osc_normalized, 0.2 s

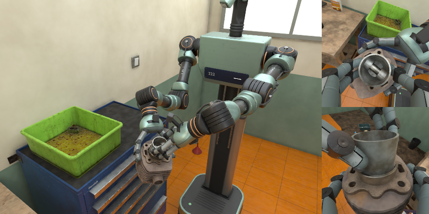R 716 -38 1143, 55 55 -63, 78 -61 14, 111, tips 0 -62 147, 12 67 146, -12 67 146. L 724 -17 1200, 8 -75 -66, -96 -24 16, 45, tips 0 32 144, 12 -30 146, -12 -31 146. Camera 1225 307 1651, -75 -48 -46, -54 84 1

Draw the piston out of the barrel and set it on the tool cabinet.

[0.000, 0.000, 0.000, 0.000, 0.000, 0.000, -0.53, 0.000, 0.000, 0.000, 0.000, 0.000, 0.000, 0.000, 0.000, 0.000, 0.005, 0.010, 0.037, 0.000, 0.000, 0.000, 0.52, 0.000, 0.000, 0.000, 0.000, 0.000, 0.000, 0.000, 0.000, 0.000]
